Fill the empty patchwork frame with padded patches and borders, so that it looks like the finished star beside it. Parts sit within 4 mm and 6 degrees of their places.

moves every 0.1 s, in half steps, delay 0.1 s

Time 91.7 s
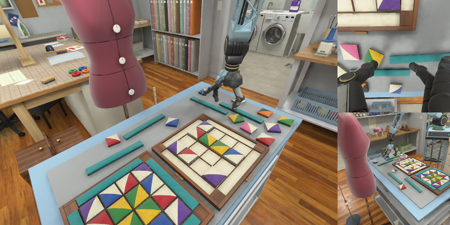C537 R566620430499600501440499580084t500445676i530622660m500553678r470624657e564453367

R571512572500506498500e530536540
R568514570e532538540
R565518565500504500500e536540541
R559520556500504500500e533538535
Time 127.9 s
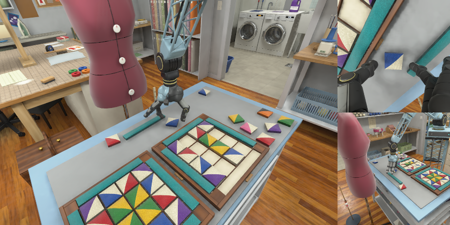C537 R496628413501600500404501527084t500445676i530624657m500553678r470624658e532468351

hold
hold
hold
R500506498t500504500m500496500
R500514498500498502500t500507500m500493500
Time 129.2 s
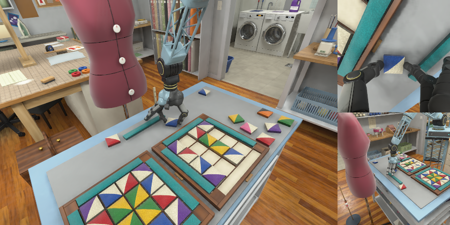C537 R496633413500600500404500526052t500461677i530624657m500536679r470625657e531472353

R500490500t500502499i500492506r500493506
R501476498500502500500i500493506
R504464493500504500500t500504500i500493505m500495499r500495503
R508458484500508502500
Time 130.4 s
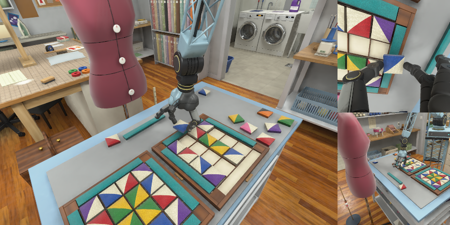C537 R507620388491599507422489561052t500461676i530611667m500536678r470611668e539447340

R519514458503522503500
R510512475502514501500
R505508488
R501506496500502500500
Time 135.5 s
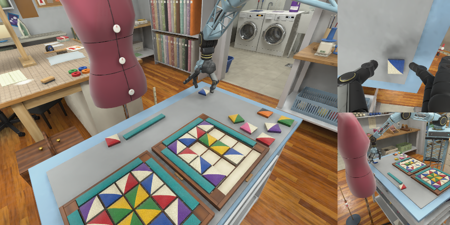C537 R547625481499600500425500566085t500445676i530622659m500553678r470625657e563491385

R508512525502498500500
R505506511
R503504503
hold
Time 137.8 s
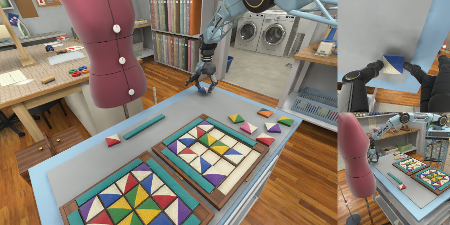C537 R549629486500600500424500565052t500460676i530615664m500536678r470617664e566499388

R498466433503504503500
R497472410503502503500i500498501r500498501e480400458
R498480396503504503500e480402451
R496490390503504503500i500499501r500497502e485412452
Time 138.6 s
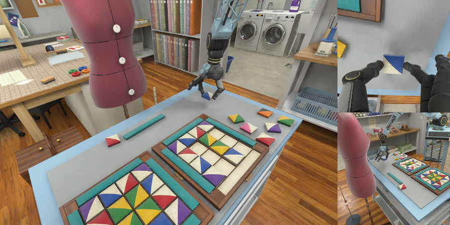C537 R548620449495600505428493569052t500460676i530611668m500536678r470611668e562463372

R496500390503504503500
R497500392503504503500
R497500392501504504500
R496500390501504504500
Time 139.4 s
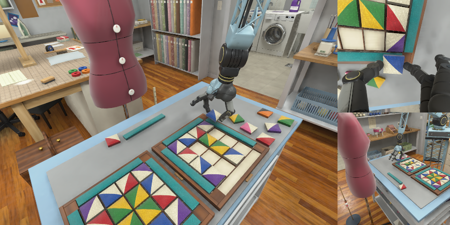C537 R546620403490599512433484573052t500460676i530610668m500536678r470611668e569442361

R497510429503504503500
R499512451
R499510469
R499508486
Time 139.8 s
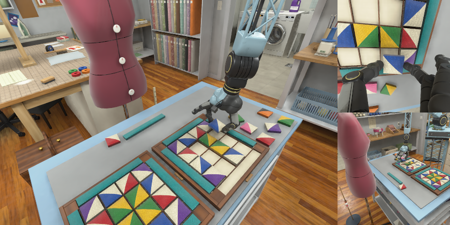C537 R545622388488598515435481574052t500460676i530610668m500536678r470611668e574441362

R501506494498502500500
hold
hold
hold
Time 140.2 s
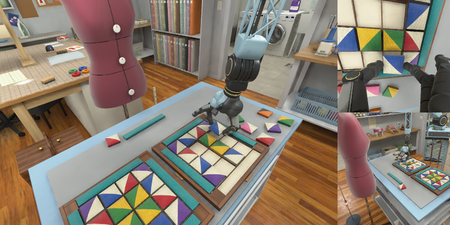C537 R545623386488598514436482574052t500460676i530610668m500536678r470611668e574442363

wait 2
R500508500500498500500
R498518500
R498522500
R498520500500500498500
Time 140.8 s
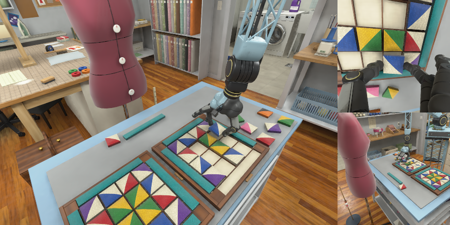C537 R545625386488598514435482574052t500460676i530610668m500536678r470611668e574443364

R500516500
R500512500500500500500
hold
hold
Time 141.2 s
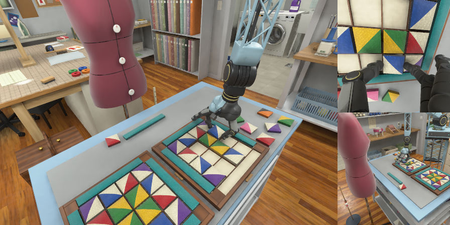C537 R545628386488598513435482574052t500460676i530610668m500536678r470611668e572447366

hold
hold
Rm500497500
R500502500t500501500m500499500
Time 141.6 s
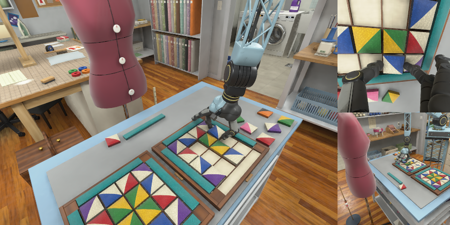C537 R545628386488598513435482574052t500460676i530610668m500536678r470611668e573447367

Rt500499500m500501500
hold
R500500500t500498500m500501500
R500496500
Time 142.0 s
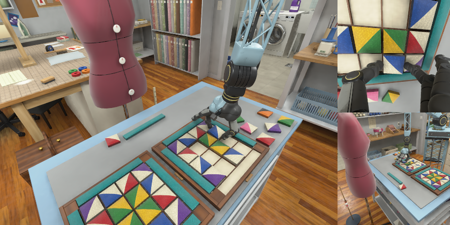C537 R545628386488598513435482574054t500460676i530610668m500537678r470611668e573447367

R500486500t500496500m500503500
R502474500t500496500m500504500
R508464498t500497500i500507495r500507495
R519462495498500499500i500510492r500510492
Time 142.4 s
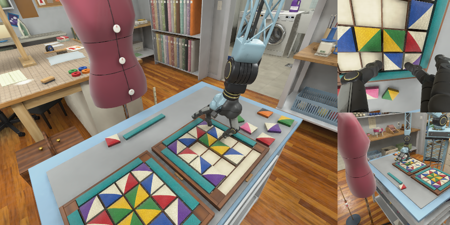C537 R545625386488598513435482574060t500457676i530611668m500540678r470611668e573444365

R541472492497502497500i500511492r500511492
R561488490495502495500i500508494m500501500r500508494
R581498487492502494500r500505496
R595504484492502494500i500502498
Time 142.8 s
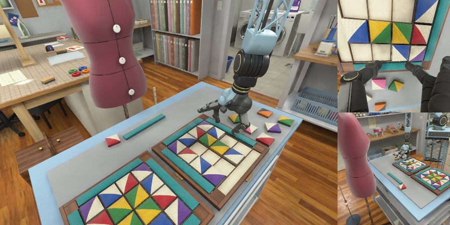C537 R555620384491599511435486575062t500456676i530623658m500541678r470624658e577438361

R601508482492502494500
R603512482492502494500
R601516482492502494500i500503497
R595518484492502494500
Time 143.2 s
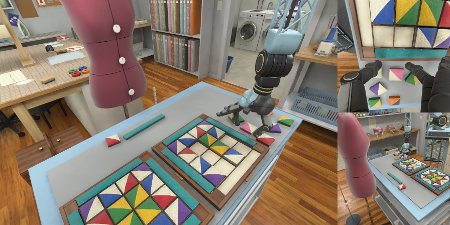C537 R577622380495600505436492576062t500456676i530622659m500542678r470623658e589438365

R581520485492502494500
R565520489494502493500
R544516494497502495500
R528512495497502497500
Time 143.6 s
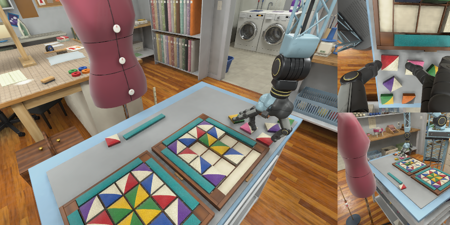C537 R593626377499600501437499577062t500456676i530622659m500542678r470623658e598441371

R512508497
R504504499
hold
hold
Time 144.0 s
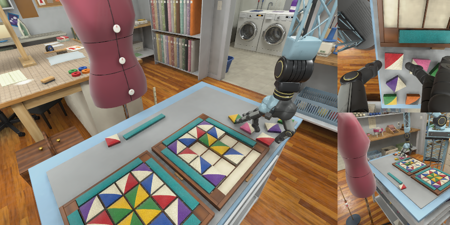C537 R595628376500600500437500578062t500456676i530622659m500542678r470623658e599443372

hold
hold
R500500500
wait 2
R495516497
R492530492e500530525
R492530494e502530524
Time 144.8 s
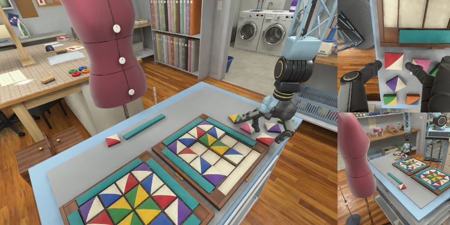C537 R595629376500600500437500578062t500456676i530622659m500542678r470623658e599444373

R497518497e501520514
R501508498e501510506
Re502504501
R500500500e502500501
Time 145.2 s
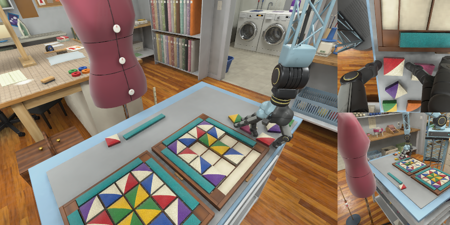C537 R594633375500600500437500578062t500456676i530622659m500542678r470623658e599448377

Re502500501
hold
hold
Rt500502500i500502498m500498500
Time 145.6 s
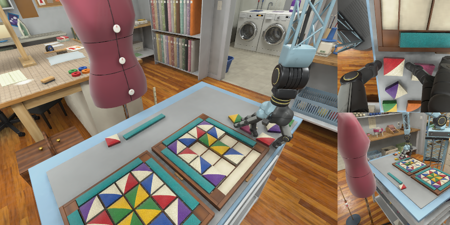C537 R594633375500600500437500578062t500456676i530622659m500542678r470623658e599449377

R499500502t500505500m500495500
Rt500509500m500492500
Rt500511500i500503497m500489500
Rt500512500m500488500
R500498498t500501499i500502498m500496499r500500499
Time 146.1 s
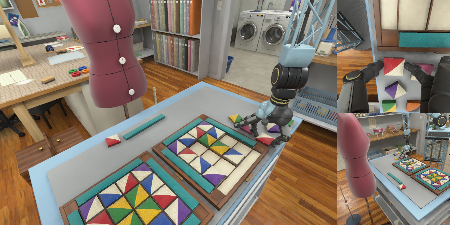C537 R594633376500600500437500578052t500462676i530621660m500538678r470623658e599448377

R500488500500500498500i500499500m500495498r500497502
R498476500i500498501r500496503
R491464498502500500500i500499501r500498501
R481460496502500501500i500501499m500497499r500501499
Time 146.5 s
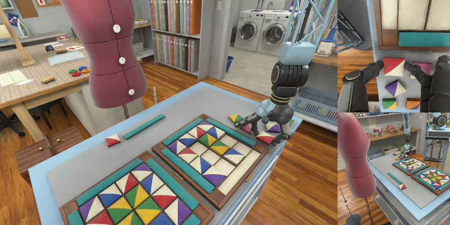C537 R594631376500600500437500578053t500461676i530616664m500537678r470616664e597446374

R460464497503498503500
R437468494506498507500
R418476493508498508500t500503500i500498502m500496500r500504497e482480476
R407480491510498508500i500496503e475488479
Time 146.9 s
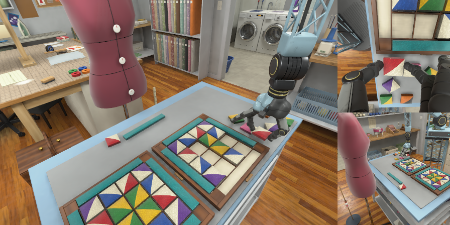C537 R585623375498600503437496577053t500461676i530617664m500537678r470613667e594439368

R402488493510498508500e468496487
R404494492508498508500i500499500m500496499e470502493
R418502493508496508500i500499500e480512503
R433508495508498508500i500498501
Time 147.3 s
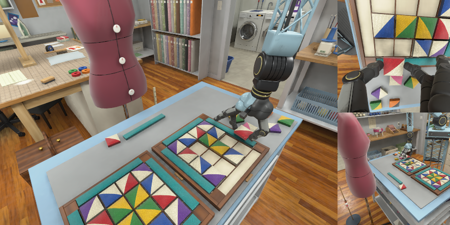C537 R565620374492599510436488576053t500461676i530613667m500537678r470615665e587437364

R456510496506498507500
R475510498
R487508499
R496504499500500502500
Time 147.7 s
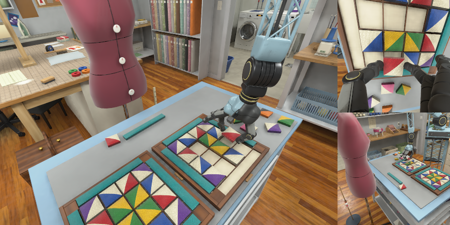C537 R555622373488598514435482574053t500461676i530611667m500537678r470615665e584440366

R500502500
hold
hold
hold
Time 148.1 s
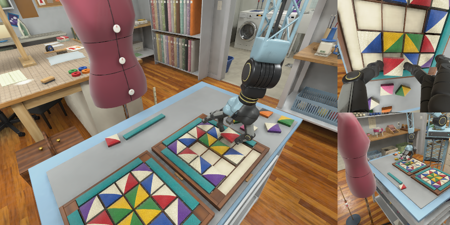C537 R554623373488598514436482574053t500461676i530611667m500537678r470615665e585441367

hold
R500508498502500500500
R498518499
R498524499502498500500
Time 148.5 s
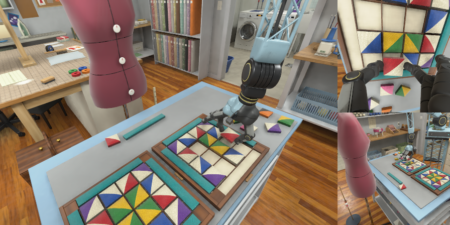C537 R554623373488598514436481574053t500461676i530611667m500537678r470615665e585442368

R500522500
R501518498
R500512500
hold
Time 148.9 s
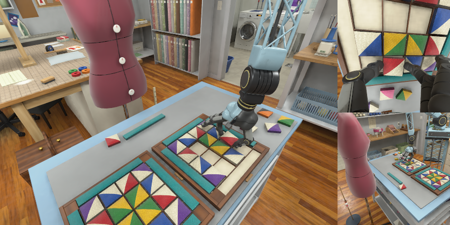C537 R554628373488598515435481573053t500461676i530611667m500537678r470615665e584447371

hold
hold
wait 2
R502500501
R503498503
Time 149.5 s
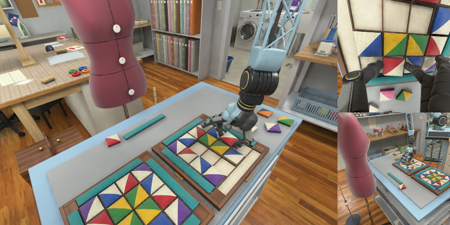C537 R554628373488598515435481573052t500461676i530611667m500537678r470615665e584447372

R502500501
R500502500
hold
R500502500
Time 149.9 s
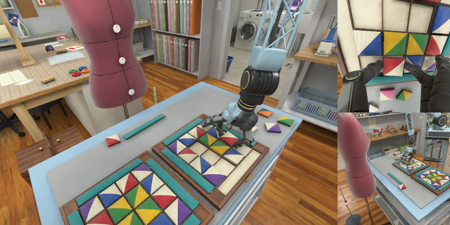C537 R554628373488598515435481573052t500461676i530611667m500537678r470615665e584447372

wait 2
Rt500501500m500498500r500501499
R500504500t500499500m500499500r500501500
Rm500501500
Rr500501499
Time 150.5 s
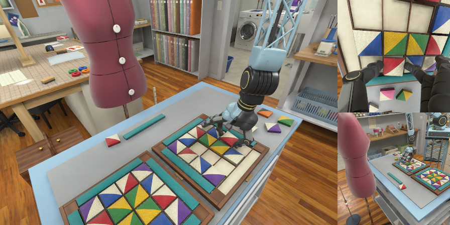C537 R554628373488598515435481573053t500461676i530611667m500538678r470615666e584447372

R500502500t500498500m500501500
R500498500t500497501m500501500r500499501
R500488500t500492501i500501499m500505500r500499501
R500476500t500489500i500507495m500508500r500505496
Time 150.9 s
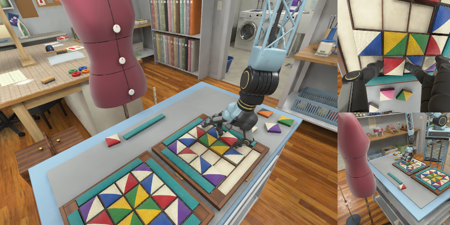C537 R554628373488598515435481574055t500460676i530611667m500539678r470616665e584447372

R505464503500504500500t500489500i500510493m500510500r500507494
R514460505498508500500t500489500i500510492m500510500r500508494
R531472511498516499500i500507494r500505495
R550486519495526497500r500503497
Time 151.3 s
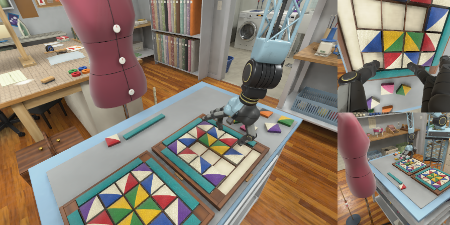C537 R556622374488598515437481575077t500449676i530620661m500549678r470621660e585440366

R566494527493532496500i500503498m500502500r500502498
R575498531493534496500r500503497
R580500532495534495500
R580500532495534497500r500505496
